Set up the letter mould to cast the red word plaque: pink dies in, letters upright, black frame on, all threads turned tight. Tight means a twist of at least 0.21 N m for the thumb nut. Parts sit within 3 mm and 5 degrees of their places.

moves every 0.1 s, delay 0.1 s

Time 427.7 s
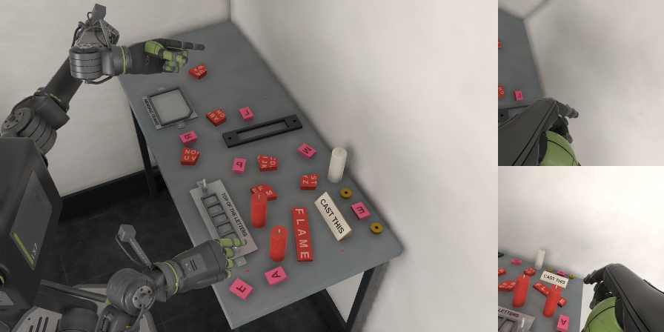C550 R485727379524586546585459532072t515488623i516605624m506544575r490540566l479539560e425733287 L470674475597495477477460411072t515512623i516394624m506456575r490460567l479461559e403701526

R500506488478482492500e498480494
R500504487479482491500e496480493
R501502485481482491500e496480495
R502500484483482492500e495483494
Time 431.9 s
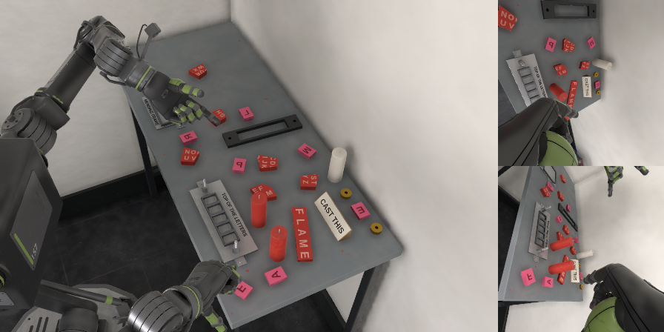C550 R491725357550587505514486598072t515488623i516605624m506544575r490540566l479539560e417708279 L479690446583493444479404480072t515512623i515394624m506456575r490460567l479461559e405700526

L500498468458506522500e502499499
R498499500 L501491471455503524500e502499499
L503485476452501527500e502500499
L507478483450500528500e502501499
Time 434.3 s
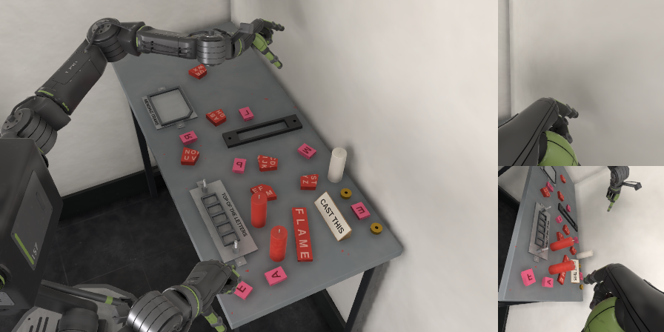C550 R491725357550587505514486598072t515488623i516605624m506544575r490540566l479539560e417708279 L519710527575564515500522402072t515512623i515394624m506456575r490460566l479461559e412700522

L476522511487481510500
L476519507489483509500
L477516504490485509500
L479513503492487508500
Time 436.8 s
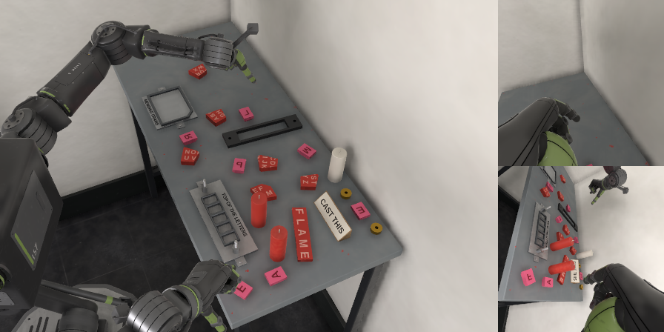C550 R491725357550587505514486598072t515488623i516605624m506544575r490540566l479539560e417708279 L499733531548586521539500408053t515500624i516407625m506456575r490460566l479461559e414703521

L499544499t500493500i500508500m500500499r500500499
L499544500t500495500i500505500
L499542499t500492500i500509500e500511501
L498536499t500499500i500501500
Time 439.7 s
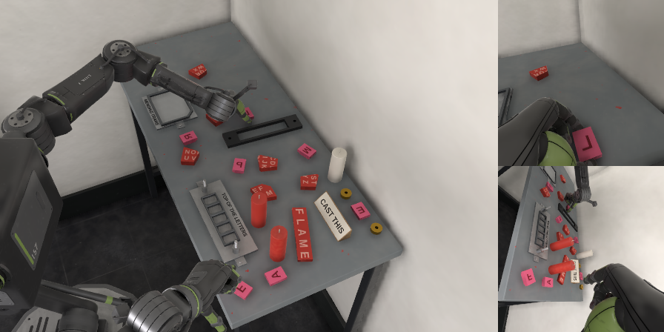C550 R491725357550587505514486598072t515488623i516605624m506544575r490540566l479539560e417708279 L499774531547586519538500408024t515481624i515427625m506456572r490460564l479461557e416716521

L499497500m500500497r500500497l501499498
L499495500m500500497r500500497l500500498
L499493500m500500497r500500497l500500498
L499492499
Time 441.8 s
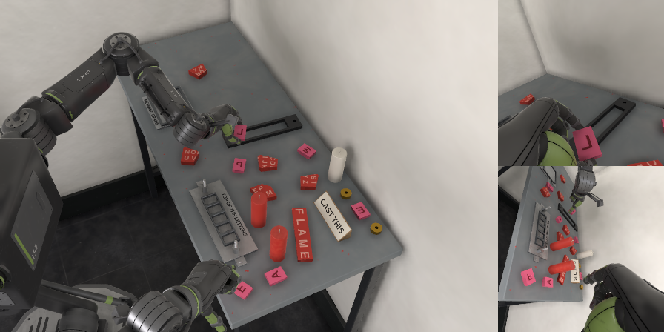C550 R491725357550587505514486598072t515488623i516605624m506544575r490540566l479539560e417708279 L494756493548587515489522403024t515480624i516427625m506455563r490457556l478458551e420708518

L494491461505518501500
L494491461504518502500
L495491461503518502500
L495492462501519503500t503478495e506493493
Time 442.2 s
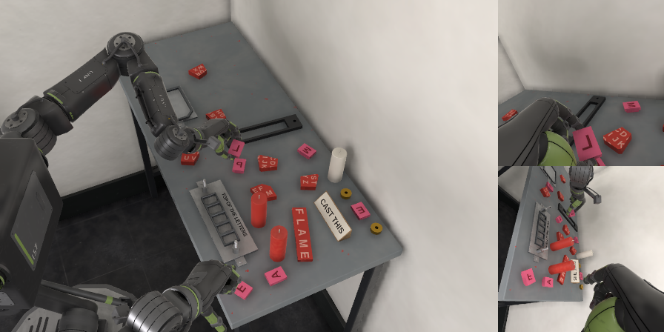C550 R491725357550587505514486598072t515488623i516605624m506544575r490540566l479539560e417708279 L492752473549587507461529413024t515480624i516427625m506455563r490457556l478458551e425705514

L495492462499519503500e504491494
L495491463497518503500e503492495
L495491464496517504500e502495498
L496492465494517504500e501496498
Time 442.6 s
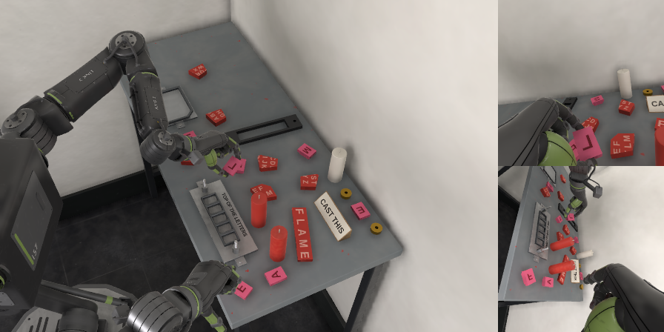C550 R491725357549587505514486598072t515488623i516605624m506544575r490540566l479539560e417708279 L490750458546589495440527425024t516480624i516427625m506455563r490457556l478458551e426702512

L496493466492517504500e499497500
L496493467491516504500
L496495468490515505500
L496500469489514505500
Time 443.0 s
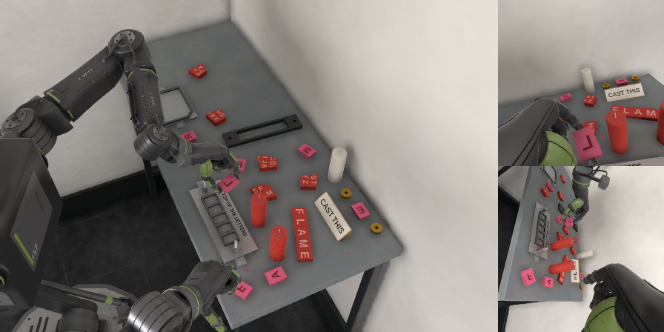C550 R491725357550587505514486598072t515488623i516605624m506544575r490540566l479539560e417708279 L488747442536590475421515440024t516480624i516427625m506455563r490457556l478458551e427701511

L497510474488513504500
L498521480489511504500
L499530490493507502500e500517503
L498534497497502501500e502517501
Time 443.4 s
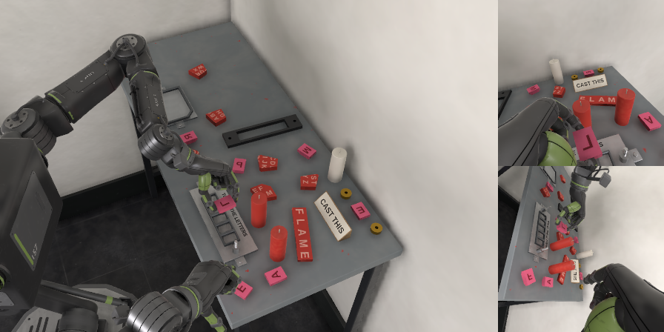C550 R491725357550587505514486598072t515488623i516605624m506544575r490540566l479539560e417708279 L487751429523586455410501455024t516480624i516427625m506455563r490457556l478458551e427705512

L498530500e503514499
L499522501
L499511501
hold
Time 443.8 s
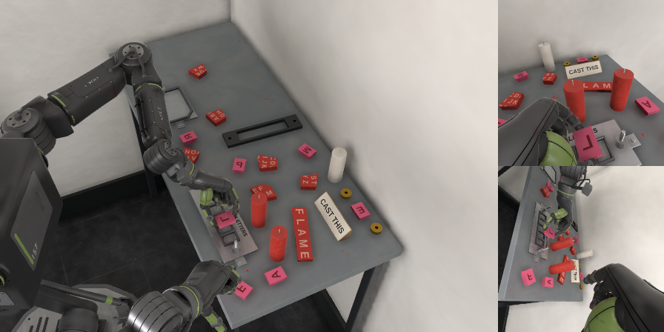C550 R491725357549587505514486598072t515488623i516605624m506544575r490540566l479539560e417708279 L486764428521585452410499457024t516480624i516427625m506455563r490457556l478458551e428711512

hold
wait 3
L500499501
hold
hold
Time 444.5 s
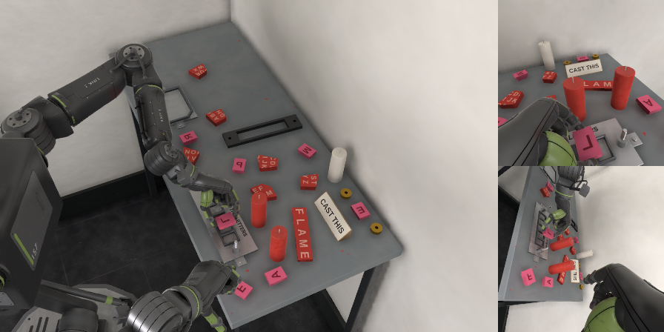C550 R491725357550587505514486598072t515488623i516605624m506544575r490540566l479539560e417708279 L486765428521585453410499457024t516480624i516427625m506455563r490457556l478458551e428712512

hold
L497503503500502500500
L496507504499503500500
L497509503
L498508502
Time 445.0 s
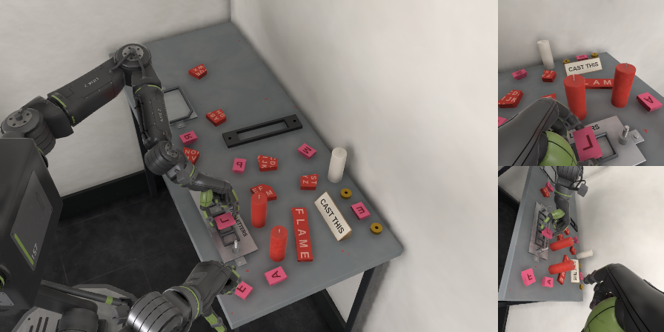C550 R491725357550587505514486598072t515488623i516605624m506544575r490540566l479539560e417708279 L486766429520585452409498459024t516480624i516427625m506455563r490457556l478458551e427713513

L499506501
L500504500
L500503500
L499504500
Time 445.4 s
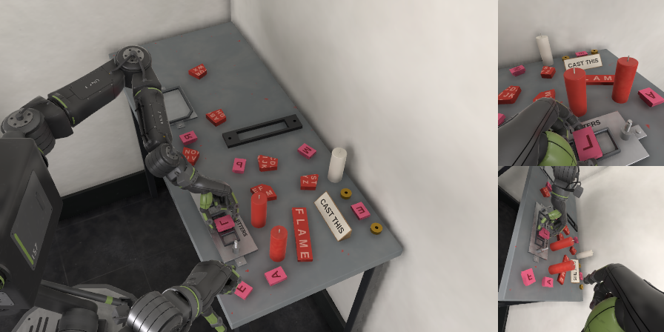C550 R491725357550587505514486598072t515488623i516605624m506544575r490540566l479539560e417708279 L486770430520585451409498459024t516480624i516427625m506455563r490457556l478458551e426715514

L499504500
L499504500
hold
hold
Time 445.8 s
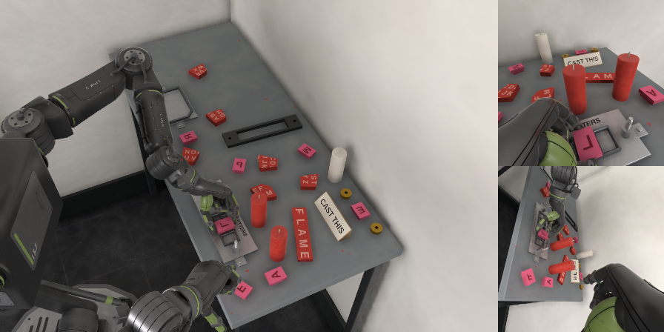C550 R491725357550587505514486598072t515488623i516605624m506544575r490540566l479539560e417708279 L486772430520585451409498459024t516480624i516427625m506455563r490457556l478458551e427716513

hold
Lt500488498i500512498
Lt500501500i500501500
Lt500502500i500498500
Lt501504500i501496500
Lt500506500i500495500m500501503r500501502l500501501
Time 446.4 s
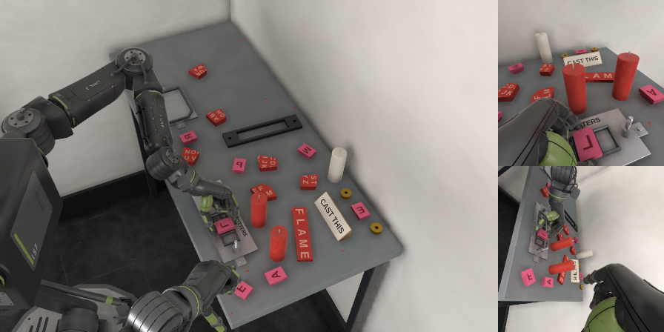C550 R491725357550587505514486598072t515488623i516605624m506544575r490540566l479539560e417708279 L486772430520585451409498459026t516482624i516425626m506455563r490457556l478458551e427716513

Lt499505500i499495500m500501507r500503503l501503503
Lt499502500i499497500m500502507r500501505l501502505
Lt499500500i499499500m500501507r500501503
Lm500500505r500499505l500500502
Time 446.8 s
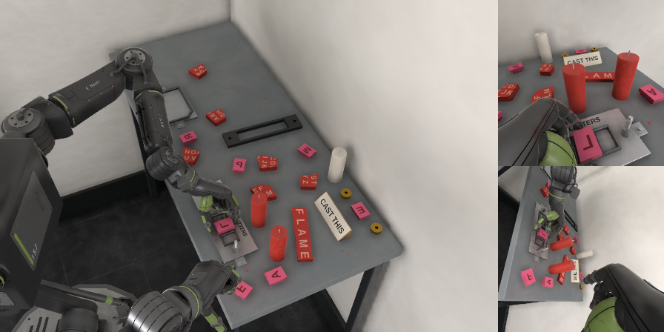C550 R491725357550587505514486598072t515488623i516605624m506544575r490540566l479539560e417708279 L486772430520585451409498459034t516487624i515420625m506456569r490459559l479461554e427716513

Lr500501505l500500502
hold
Lm500500501r500501503
Ll500500502
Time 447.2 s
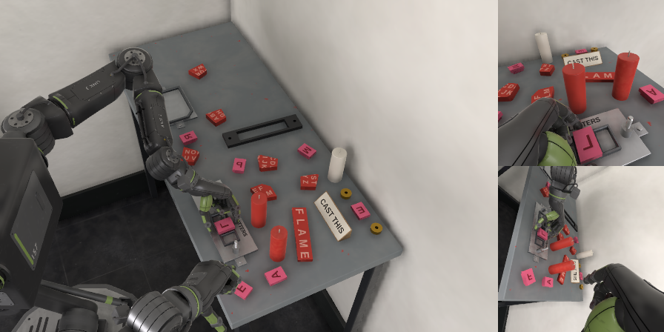C550 R491725357550587505514486598072t515488623i516605624m506544575r490540566l479539560e417708279 L486772430520585451409498459033t515487624i515420625m506457574r490460565l478461557e427716513

hold
L499497500
L499495500l501500501
L499493501
L499491501
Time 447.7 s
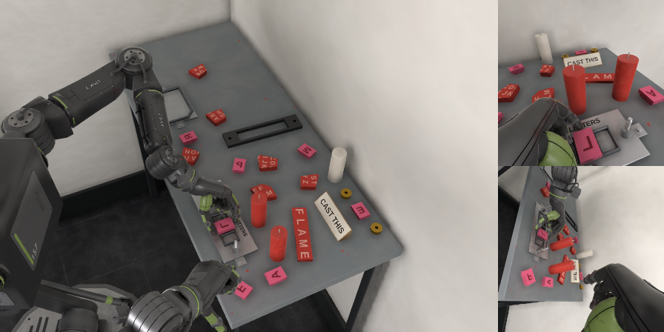C550 R491725357550587505514486598072t515488623i516605624m506544575r490540566l479539560e417708279 L486771430520585451409498459033t515487624i515420625m506457574r490460566l479461559e427716513

L499485500t500504500i500496500
L499476500e498485501
L499466500i500497500e497480501
L499457500e496478501
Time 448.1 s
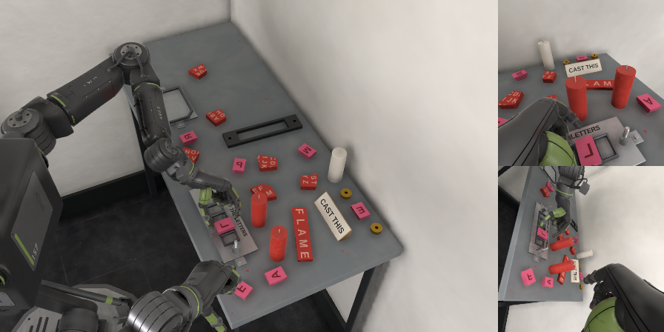C550 R491725357549587505514486598072t515488623i516605624m506544575r490540566l479539560e417708279 L486761430520585451409498459038t515490624i515416625m506457574r490460566l479461559e425710514

L501453495501504500500e498476498
L503457488503509499500
L506468479504514499500
L509483471504516500500
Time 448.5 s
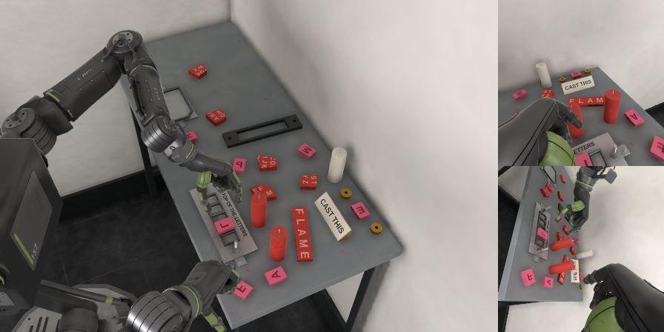C550 R491725357550587505514486598072t515488623i516605624m506544575r490540566l479539560e417708279 L486745426516586452405500468039t515490624i515416625m506457574r490460566l479461559e425702513

L510495468504517500500
L509502469504518499500
L508504471503518499500e515499483
L507505472502518500500e514499483
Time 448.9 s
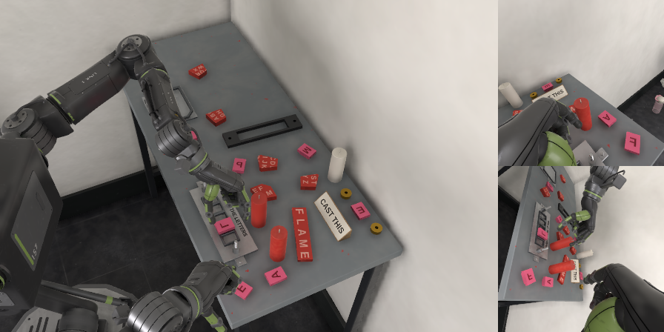C550 R491725357549587505514486598072t515488623i516605624m506544575r490540566l479539560e417708279 L490743413504589455400501494039t515490624i515416625m506457574r490460566l479461559e432700505

L507506473501518500500
L508509474501518500500
L508510474501518500500
L508512473500518500500
